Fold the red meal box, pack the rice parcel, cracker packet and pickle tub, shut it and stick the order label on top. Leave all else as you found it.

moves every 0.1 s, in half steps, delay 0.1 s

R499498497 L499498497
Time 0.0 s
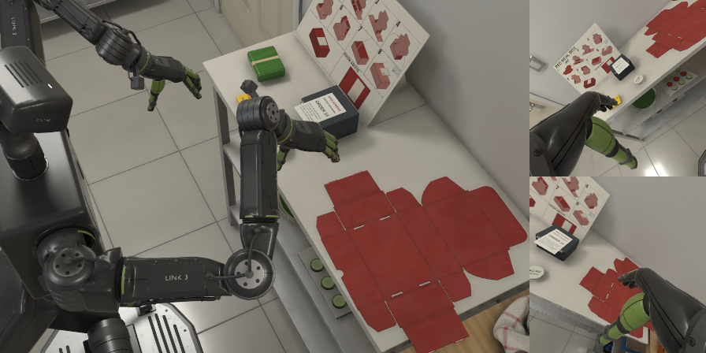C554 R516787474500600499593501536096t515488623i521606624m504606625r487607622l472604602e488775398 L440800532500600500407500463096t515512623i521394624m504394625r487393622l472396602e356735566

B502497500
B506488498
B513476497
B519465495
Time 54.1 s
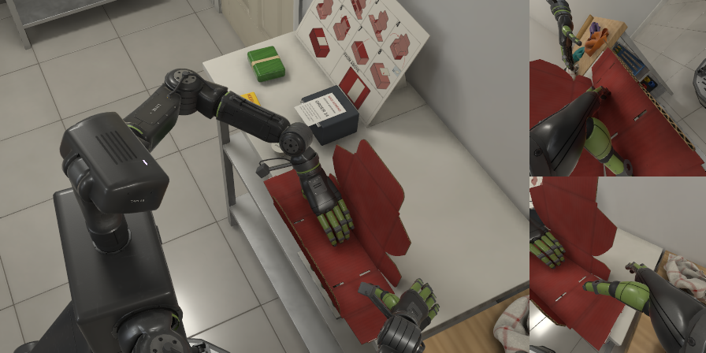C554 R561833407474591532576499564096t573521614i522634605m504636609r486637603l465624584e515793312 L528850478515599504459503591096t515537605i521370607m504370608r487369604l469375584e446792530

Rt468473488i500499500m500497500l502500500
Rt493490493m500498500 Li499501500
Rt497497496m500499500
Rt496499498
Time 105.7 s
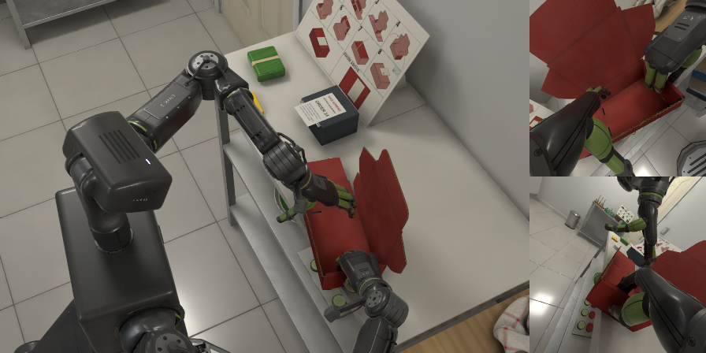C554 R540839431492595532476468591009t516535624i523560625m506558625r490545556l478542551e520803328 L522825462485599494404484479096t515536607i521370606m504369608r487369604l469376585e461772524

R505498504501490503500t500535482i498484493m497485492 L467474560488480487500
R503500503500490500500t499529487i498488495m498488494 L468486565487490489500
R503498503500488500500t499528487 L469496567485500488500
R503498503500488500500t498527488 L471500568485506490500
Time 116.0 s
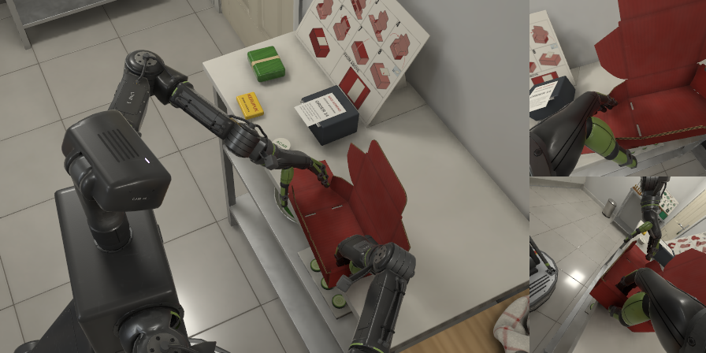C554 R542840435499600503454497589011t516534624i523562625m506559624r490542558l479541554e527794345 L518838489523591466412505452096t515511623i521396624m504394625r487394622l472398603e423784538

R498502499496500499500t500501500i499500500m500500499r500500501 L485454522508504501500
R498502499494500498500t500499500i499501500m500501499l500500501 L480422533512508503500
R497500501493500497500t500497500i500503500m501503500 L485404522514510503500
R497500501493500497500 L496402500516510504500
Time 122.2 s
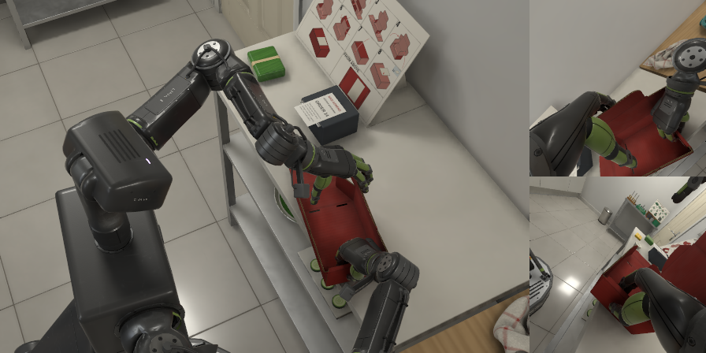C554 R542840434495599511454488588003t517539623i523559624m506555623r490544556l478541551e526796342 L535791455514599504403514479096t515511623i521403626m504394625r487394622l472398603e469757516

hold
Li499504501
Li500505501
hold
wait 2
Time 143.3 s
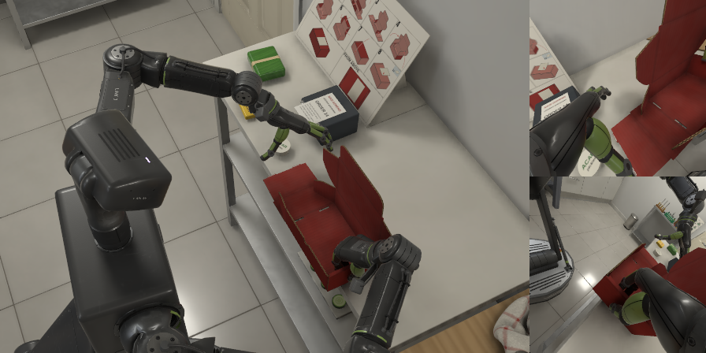C554 R541842434500600500433500574003t516538623i521559624m503554623r489543556l478542551e528793351 L514833512507592461402500483096t515536606i521370607m504370609r487369604l469375584e412780538

hold
R500498496
L501496498
hold
L499496497
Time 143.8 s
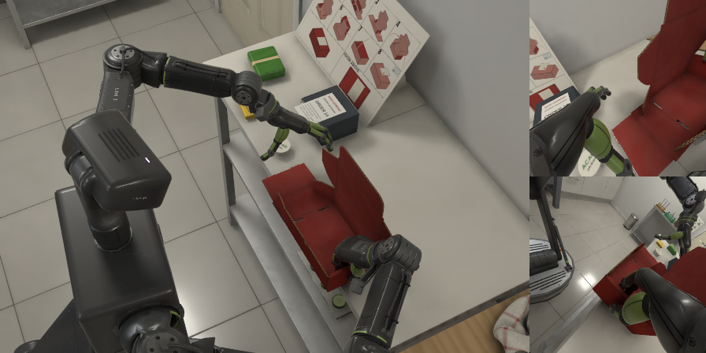C554 R541842433500600500433500574003t516538623i521559624m503554623r489543556l478542551e528793351 L515832512507592461402500483096t515536606i521370607m504370609r487369604l469375584e412780538

Rt498532482i499481491
hold
Rt498518493i499490496m501494497 L500502496
Rt500501500i498500500m500501500 L505508493497500501500
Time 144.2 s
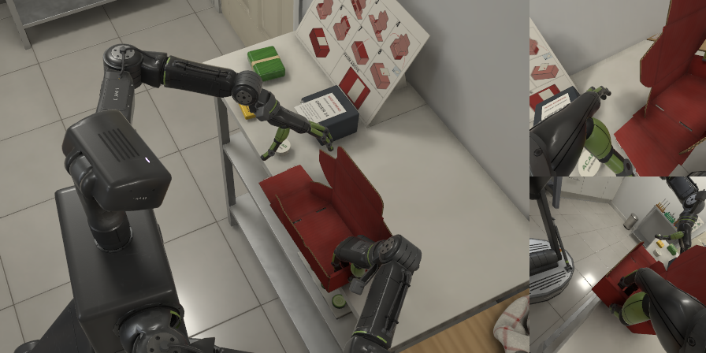C554 R541841433500600500433500574003t515537623i525557624m503553622r489543556l478542551e528793351 L515832512507592461402500483096t515536606i521370607m504370609r487369604l469375584e412780538

Rt501499500i497504501m499502500 L508514490
Rt501498499i498506501m499504500 L508516490497500501500
R499496497t500490499i499513501m499512501r500499502l500499501 L506516490497498501500e517498500
R498496499500502500500t500475499i500524501m501523502r500500505l501497503 L507514488499498502500e517498500
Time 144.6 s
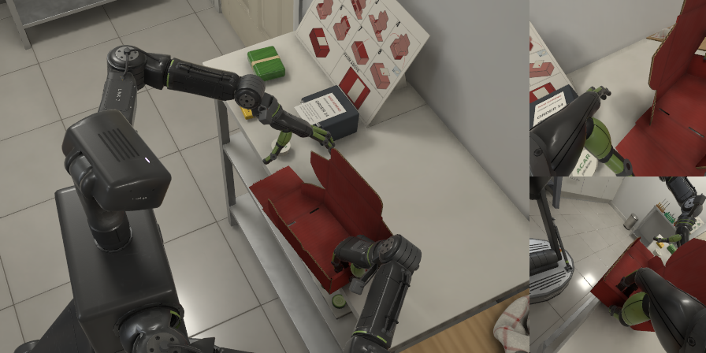C554 R541841433500600500433500574009t516534624i522560625m503556623r489543556l478542551e528793351 L516835510506591459402499483096t515536606i521370607m504370609r487369604l469375584e414781538

R497494501500504500500t500469500i501527500m502527502r500499505l501499504 L507510488499500502500
R496494500500506500500t500479501i501517500m503522502r501497505l501498504 L506512485
R496494500500508500500i501507500m502512501r501497506l501499505 L506510485499500502500
R497496503500510500500m502505500r500499507 L506506485
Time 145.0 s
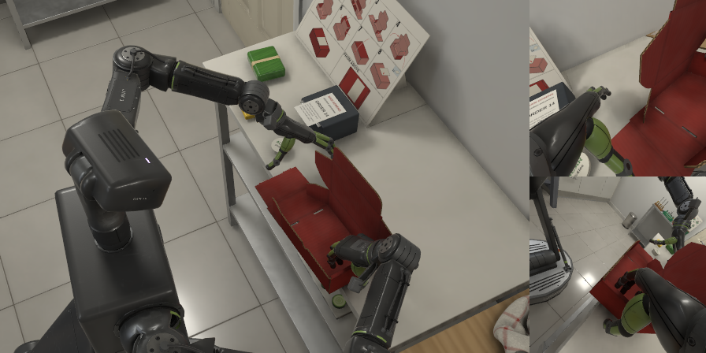C554 R541841434500600500434500575060t516508624i522585626m504581625r490542560l478540554e528793351 L518838509505591458402497482096t515536606i521370607m504370609r487369604l469375584e417781538

R497498503500512500500i501501500r500500506l500501503 L505504487499502502500
R495500502500512500500r500501505l500500501 L506504485
R495500502502512501500l500500501 L506504485
R495500502502512501500r500500499 L504502484
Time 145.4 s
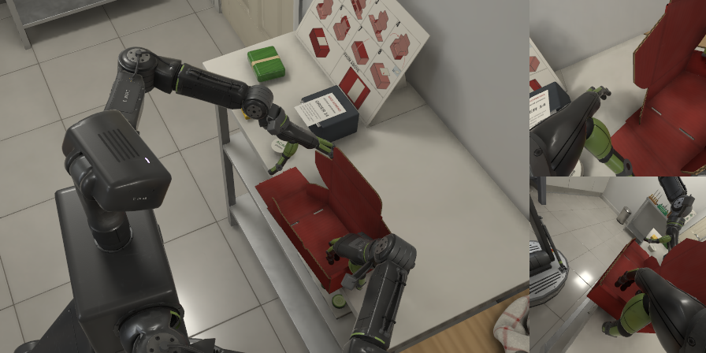C554 R540840435500600500440500580070t515504624i524589626m506589625r490540567l479539559e528793349 L519840506503590457402496483096t515536606i521370607m504370609r487369604l469375584e420782538

R495498502500514500500 L504502484500502500500
R497498503500514500500 L504502484
R496498505500512500500r500500498 L506502485502502501500
R494498504500512500500 L506500485502502501500
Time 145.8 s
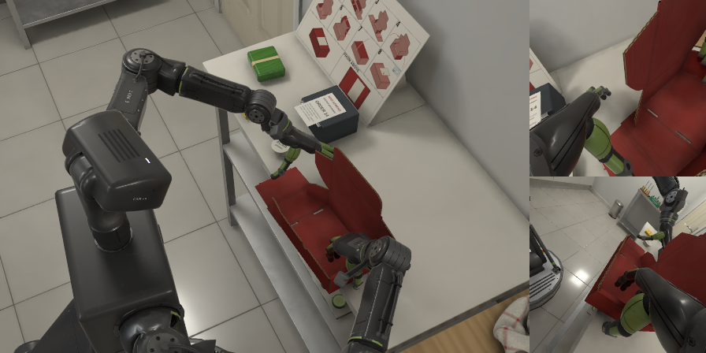C554 R540840436500600500450500587070t515504624i524589625m506589625r490540567l479539559e528793348 L521842503503590457401495484096t515536606i521370607m504370609r487369604l469375584e422783538

R497502503501510498500 L505498483500502500500
R497512501 L505498483500504500500
R499520504498502499500 L493498480
R499522504 L470496477501500498500
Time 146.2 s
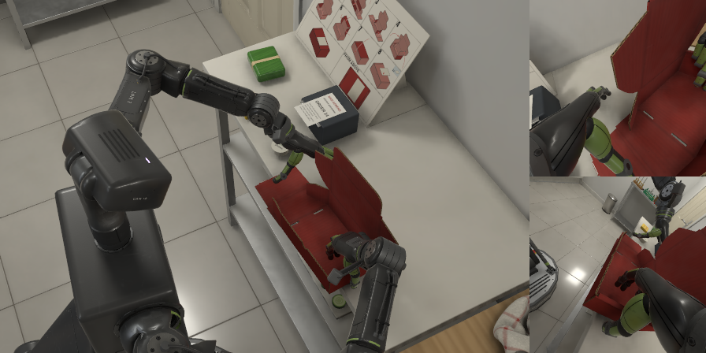C554 R539841437500600500456500590070t515504624i524589625m506589625r490540566l479539559e527794347 L522842500502590457401495485096t515536606i521370607m504370609r487369604l469375584e424784538

R499520504498500499500 L455496473
R496518505499498497500e500502511 L452494470500498496500
R499522504 L452492468500496494500
R499530502496500499500m500503501 L458488466502492490500
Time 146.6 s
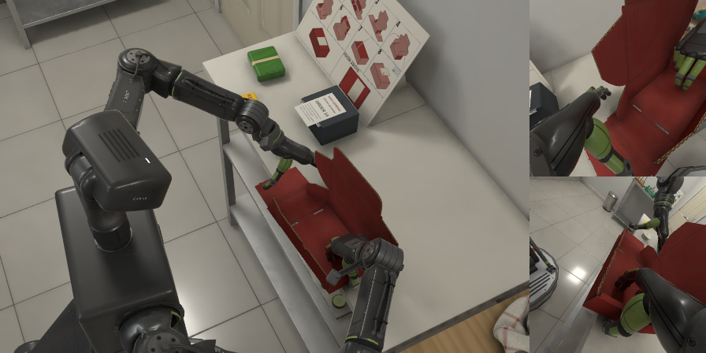C554 R539846439501600499456501590069t515504624i524589625m507587625r490540566l479539559e527795349 L514842494504591458401497485096t515536606i521370607m504370609r487369604l469375584e418783538

R499534502m500504501 L471488469502488490500
R500534500t499501500i499503500m499505501 L489492478501486492500
Rm499507501 L501498486500484496500
Ri498505501 L507498488499482497500
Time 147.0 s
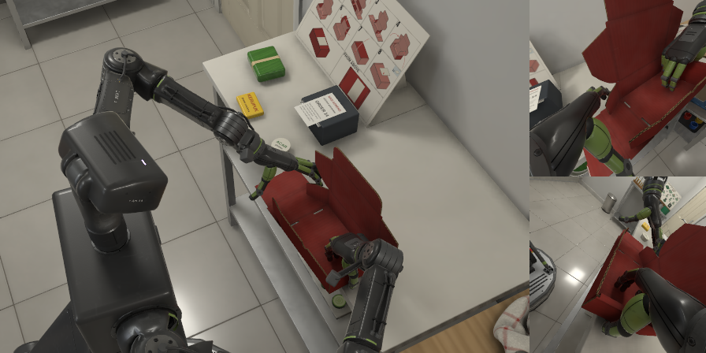C554 R539846440501600501456499590067t515503624i525586625m507585624r490540566l479539559e527796350 L508839488514591460403505477096t515536606i521370607m504370609r487369604l469375584e411782538

Rm499508502 L507498488500482496500
R499534497i498506501m500508502 L507500488501482496500
Rt500501500i498507500m500507502 L506498490501486498500
L504500495500492500500
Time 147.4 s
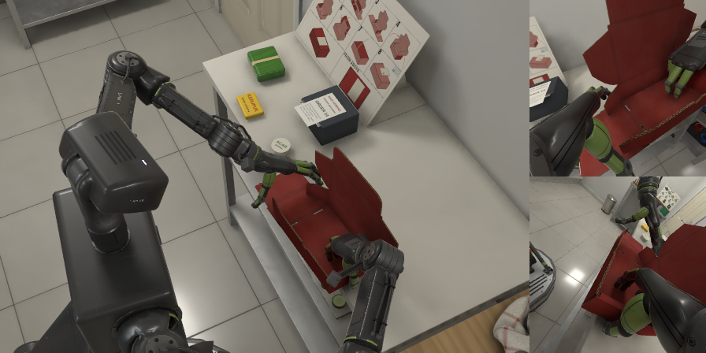C554 R539846440500600502455498590068t515504624i524586626m506588625r490540566l479539559e527796350 L509839485522590463407508464096t515536606i521370607m504370609r487369604l469375584e413785538

Rt500501500i498508499m500508501
Rt500501500i497508499
Ri497509499 L503500503
Rm501508502 L501500503t500493507i500513510m500512509r500512510l503511511
Ri497509500 L499500502499498497500t500488510m500512510
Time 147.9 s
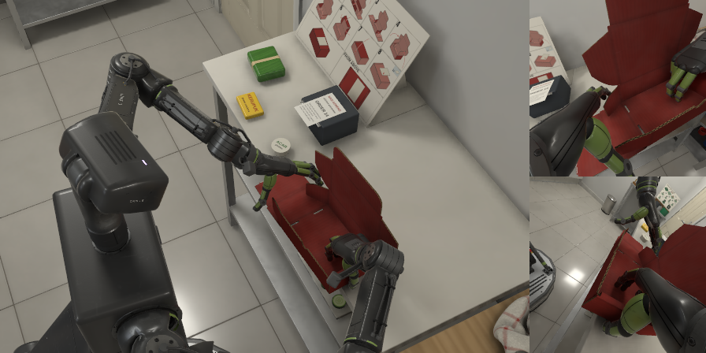C554 R539846439500600502455498589068t515505624i524587625m506588625r490540566l479539559e527796349 L509839485523590464409508460096t515536606i521370607m504370609r487369604l469375584e414786538

L497502501499496497500i500503502m500512509r500512510l502511511
Rm500509502 L497502501501496498500t500492506i500494495m500512508r500513508l500511508
Ri499504499 L499502504501496498500t500495503i500493494m500512507r500513507l500515510
Ri500504499m500509502 L499502504501496498500t500496502m500512505r500513505l500512507
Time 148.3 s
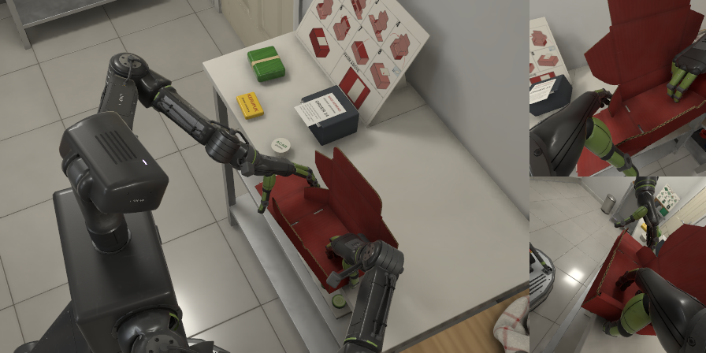C554 R539846440501600502456498590070t515505624i522592626m507588625r490540566l479539559e527796349 L509839485526590465410509458096t515524616i521376612m504385620r487384617l472390599e414786538

Ri500503499 L497502501500496500500t500496502m500499499r500512502
Ri500502500m500510503 L497500501500496500500t500495503r500512501l500502501
Rt500499500i501502500m499510503 L499502502501494498500t500492505r500505500
Ri501501500m499511503 L499502502503494499500t500492504r500505500l500494497
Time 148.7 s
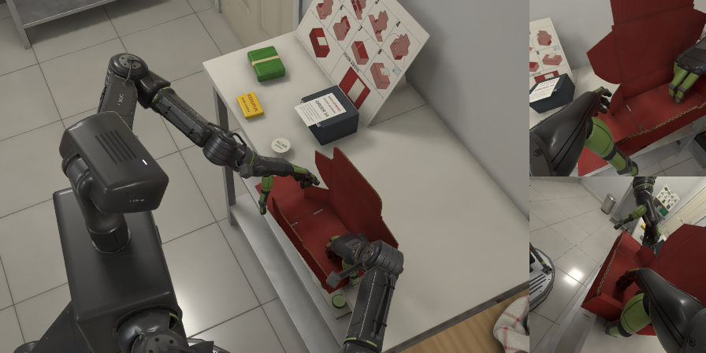C554 R539846440501600502456498590070t515505624i522592625m507588624r490540566l479539559e527796349 L508839485528590466411510455096t515518620i521372609m504389623r487401622l472402606e413786538

L499502502502496501500t500488503l500492496
Ri501500500 L501502503500496500500t500488502l500493496
Ri501500501m499512503 L501502503500496500500
Rt500501500i502499501 L499502502502496501500r500495499l500497498
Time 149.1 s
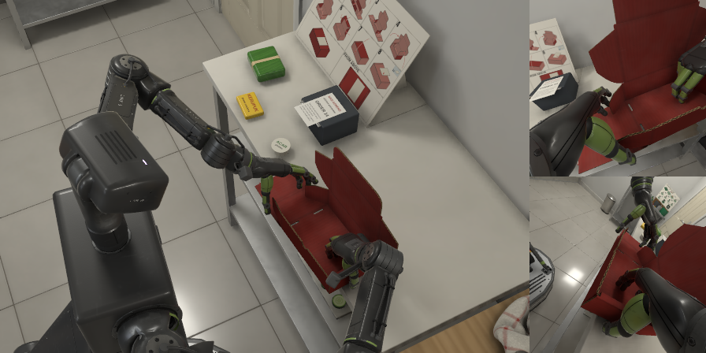C554 R539846440501600502456498590071t515504624i523592625m507588624r490540566l479539559e527796349 L507840485530590468413512452096t515505624i521372609m504387622r487406621l472395602e413787538

Rm498513503 L499504502502496501500t500491502i500504503m500503501r500479496l499492494
Ri502498500m498513503 L501504503499496502500t500509499i500505504m500505503r500501500l499500500
L503504503501496503500t500500499i500512509m500512503l500510506
Ri502497500m497514503 L507502505501496503500i500511509m500512503r500510502
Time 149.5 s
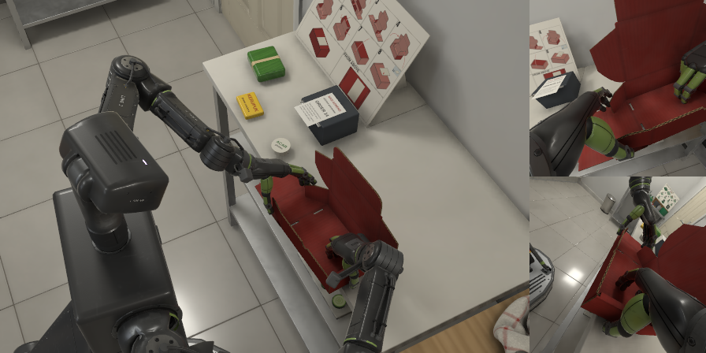C554 R539846440501600503456498590070t515504624i523592625m507588625r490540566l479539559e527796349 L507840485530590470414512450096t515499625i521374610m504388622r487393620l472393600e414788537

L510502506501496503500t500497500i500511508m500511501r500504501l500505502
L512504509503496503500t500498500i500513507l500501501
Ri501497501 L512504507t500499500i500514506m500505500
Rt500501501i500497501 L514502508501498503500t500498500i500503501m500501500r500496500l499496498
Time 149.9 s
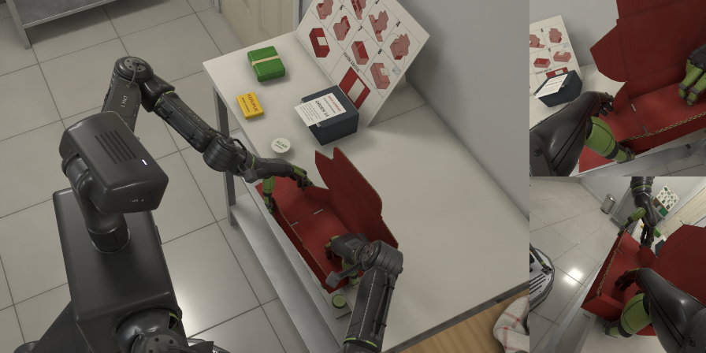C554 R539846440501600503456498590070t515504624i524591625m507587625r490540566l479539559e527796349 L508841486529591472416511447092t515501624i521387621m504402625r487405622l473405607e416789537

Rm497515503 L518502503502498505500t501482501i500505501m500504500
L527500491502500507500t501467499i500511502m500508500l500497499e540504497
Ri499500500m499507502 L532500478502502507500t502463497i500516503m500509500e552506495
Rt501506500i499498500m500499501r500500499l500500499 L530500473502502505500t501480498i500510502m500505500
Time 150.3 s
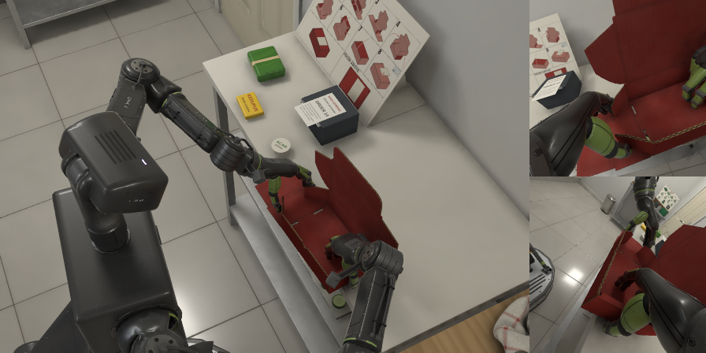C554 R539846440501600503456498590070t515504625i524591626m506588625r490540566l479539559e527796349 L511841487527593473416509446078t515494625i521396624m504406625r487402622l472402605e421789537

Rt501512500i499495500m500494500r500500497l501500498 L526502467502502507500t502485495i500516500m500516499r500510500l500508503
Rt501518499i499492500m500491499l501500497 L525502465503502508500t500514502i501507500m500499500r500504500l500503502
Rt500511500i499495501m500493500r500500497 L523502464503504510500t500521502i501502499m500494500
Rt500506500i499497500m500496500r500500497l501500497 L523500464503504510500t500524503i501495500m500489500
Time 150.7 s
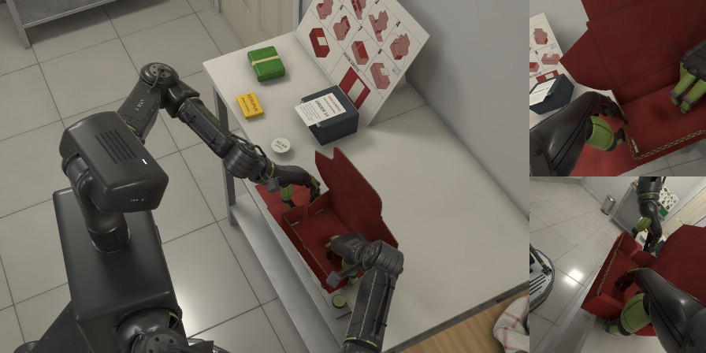C554 R539846440500600503456498590065t515508625i524590625m506586624r490540564l479539558e527796349 L517842480521594475415505448033t516466622i520416626m504420625r487408622l472406607e433792535

Rt500503500i499498501m500501501r500500497 L521500463503502508500t500517501i501494500m500494500
Rt500501500i499499500m500502501r500500497l500500498 L519500462503502508500t501512500i501495500m500497500
R499532497t500499500m500503501r500501498l500501499 L516500470t501508500i501496499m500498500
Rt500499500i499500500 L510500485501500503500t501506500m501498500
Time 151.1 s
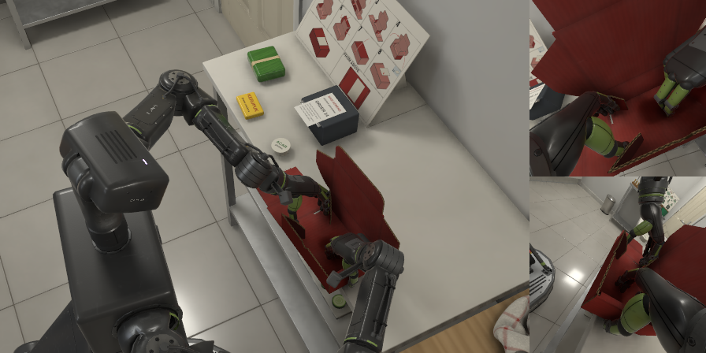C554 R539846440500600502456498590064t515508625i524591625m506582624r491540560l479539555e527796349 L521842472514596477414501449066t514490625i521411626m503409625r487405622l472405607e444794531

Rt500498500m500504501r499501501l500501501 L503500497t501505500i500498500
Ri499501500r499501502l500500502
Rr500500503l500500502 L500500500500502500500t501503499
Rt500499500i499501501l500499502
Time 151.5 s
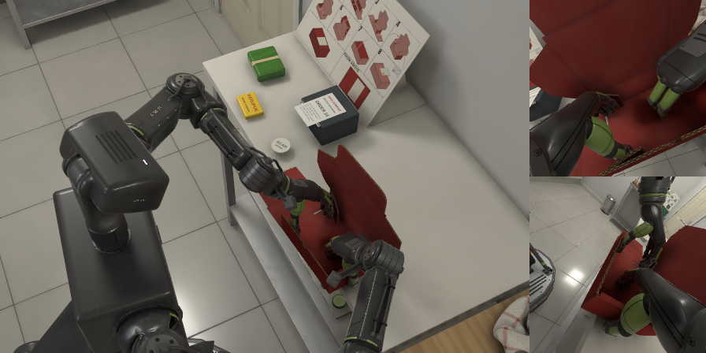C554 R539846440500600502456498590066t515505624i524591625m506582624r490541561l479540555e527796350 L522842470513597478414500449073t514496625i521408626m504408625r487405622l472405607e447795529

Rr500500502 Lm500498500
Rm500504502l500500502 Lt500504500i500499500
Rr500500502
hold
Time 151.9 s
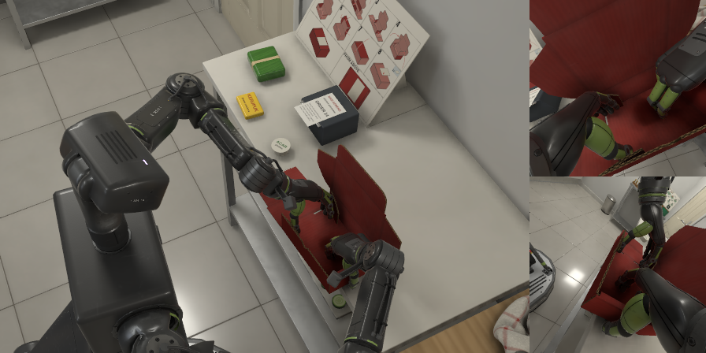C554 R539846440500600502456498590068t515504624i524591625m506583624r490541563l478539557e527796350 L522842470514597478414500449073t515496625i521407626m503408626r487405622l472405607e446795529

Rm500504501
Lt501502500
Lt501500500i500501500m501500500
Lt501499500i500502500
Lt501497500
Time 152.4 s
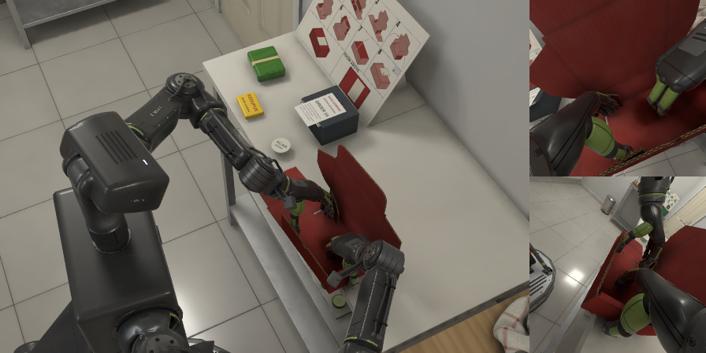C554 R539846440500600502456498590068t515504624i524591625m506583624r490541565l478540558e527796350 L522842470513597478414500450074t515497625i521407626m504407626r487405622l472405607e446795529

Lt500499500
Lt500501500
Lt500503500i500499500
hold
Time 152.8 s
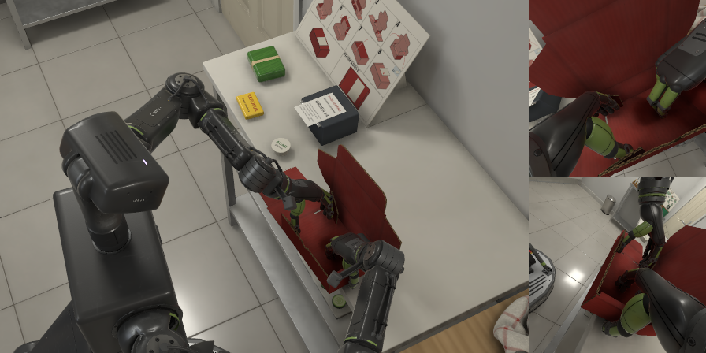C554 R539846440500600502456498590068t515504624i524591625m506583624r490541565l478540558e527796350 L522842470513597478414500449072t515495625i521408626m504408626r487405622l472405607e446795529

Lm500499500
L493498517498500499500t500503500e483488510
L478496545494500498500t500501500e445482525
L467492567493502497500t500499500i500501500e415474535
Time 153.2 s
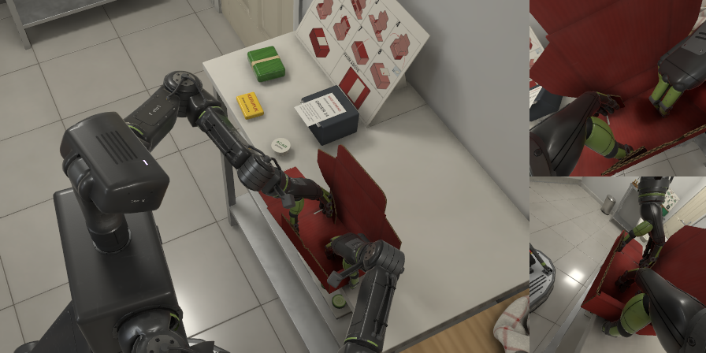C554 R539846440500600502456498590068t515504624i525591625m507583624r490541565l478540558e527796350 L521841472514596477414500449075t515497625i521408626m504407626r487405622l472405607e445794530

L464488570491502494500t500495500i500502500m500501500e406470531
L467478567490504494500t500494500i500503500m500502500
L471468562489508496500t500505499i500498500m500499500
L482470546493508497500
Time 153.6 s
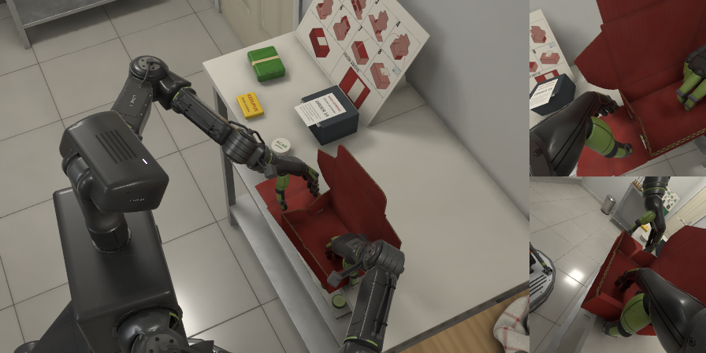C554 R539846440500600502456498590068t515504624i525591625m507583624r490541565l478540558e527796350 L513837486517594470412500452069t515493625i521410626m504408626r487405622l472405607e426788537

L493484523
L500496506
hold
hold
R502500501500500500500
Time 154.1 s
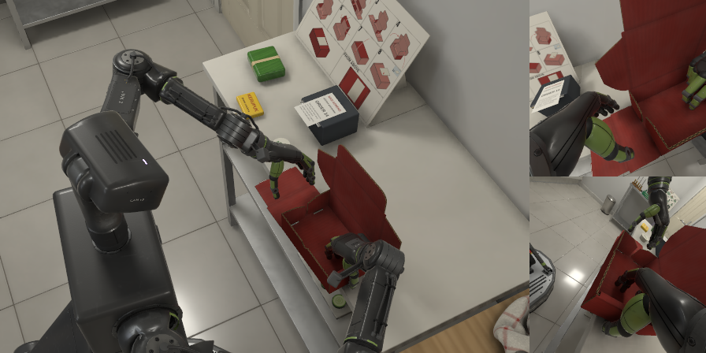C554 R539846440500600502456498590068t515504624i525591625m506583624r490541565l478540558e527796350 L511834491517593467411500454079t515500624i521407626m504406626r487405622l472405607e417784538

hold
Rt500501500i500499500m500505501
Rm500500501
hold
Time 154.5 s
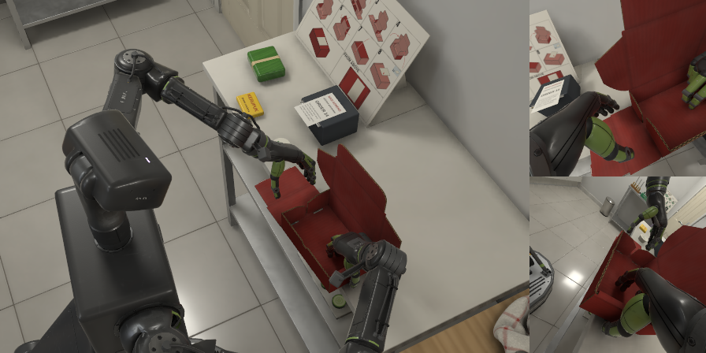C554 R540846441499600503456496590070t515504624i524592626m507586625r490541565l478540558e527797349 L512835491517593467411500454079t515500624i521407626m504406626r487405622l472405607e417784538

R497508497494500498500
R496524494489500496500m500499500
R495534491485500494500 L499500497
R496536490 L499500497
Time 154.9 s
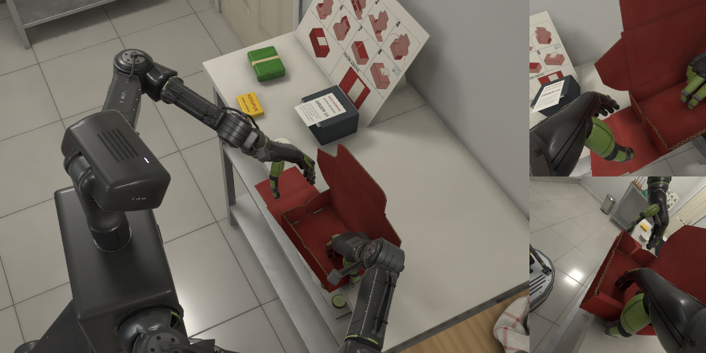C554 R539846441500600502456499590069t515504624i524591625m506586624r490541565l478540558e527796350 L512834491517593467411500454079t515500624i521407626m504406626r487405622l472405607e417783538

hold
R497538490488500497500
hold
hold
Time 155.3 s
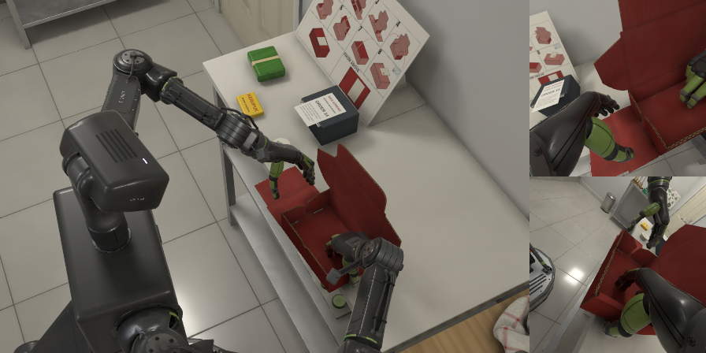C554 R539846441501600501456499590070t515504624i524591625m506587624r490541565l478540558e527796350 L511834491517593467411500454079t515500624i521407626m504406626r487405622l472405607e417784538

hold
hold
L504502501
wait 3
Li500499500
L502500501t500502500i500497500m500498500r500505500l500501500
Lt500506500i501492500m501495500r500522494l501513503
